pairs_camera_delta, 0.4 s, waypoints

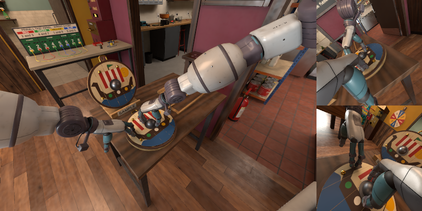R -45 92 680, 0 75 66, -94 -23 26, 58, tips 21 19 153, 30 97 155, 6 97 155. L -188 176 600, 3 73 68, -78 44 -44, 119, tips 21 14 152, 30 -130 154, 6 -131 154. Base. Head -23 41. Camera 1384, 0 -76 -65

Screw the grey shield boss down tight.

R: position x=+0 y=+0 z=+2 rotation rx=-0.3 ry=-9.6 rz=-8.4 grip=+1 thumb thumb_x=+0 thumb_y=+0 thumb_z=+0 index index_x=+0 index_y=+0 index_z=+1 middle middle_x=+0 middle_y=+0 middle_z=+0 | L: position x=-1 y=+7 z=+4 rotation rx=-1.8 ry=-1.0 rz=+1.2 thumb thumb_x=+0 thumb_y=+0 thumb_z=+0 index index_x=+0 index_y=+0 index_z=+0 middle middle_x=+0 middle_y=+4 middle_z=+2 | base forward=+0 left=+0 turn_left=+0.0
